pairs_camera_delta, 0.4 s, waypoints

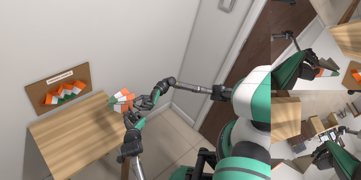R -9 62 1002, -95 -1 -32, 7 97 -24, 0, tips 15 40 124, 26 50 125, 4 50 125, -10 43 56, -22 42 51. L -38 107 933, -49 -62 61, -74 -7 -67, 0, tips 16 -40 123, 24 -51 125, 6 -49 124, -10 -43 56, -22 -42 51. Base. Camera 1002, 6 -68 -73

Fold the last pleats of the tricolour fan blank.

R: position x=+0 y=-9 z=+11 rotation rx=+13.1 ry=-3.8 rz=-2.5 thumb thumb_x=+1 thumb_y=+32 thumb_z=-17 index index_x=-7 index_y=-18 index_z=-9 middle middle_x=+1 middle_y=-13 middle_z=-7 ring ring_x=+0 ring_y=-1 ring_z=+0 little little_x=+1 little_y=-1 little_z=+0 | L: position x=-21 y=+18 z=-17 rotation rx=-1.2 ry=-5.1 rz=+9.8 thumb thumb_x=+5 thumb_y=-28 thumb_z=-14 index index_x=-4 index_y=+13 index_z=-6 middle middle_x=-3 middle_y=+23 middle_z=-18 ring ring_x=+0 ring_y=+0 ring_z=+0 little little_x=+1 little_y=+1 little_z=+1 | base forward=+0 left=+0 turn_left=+0.0
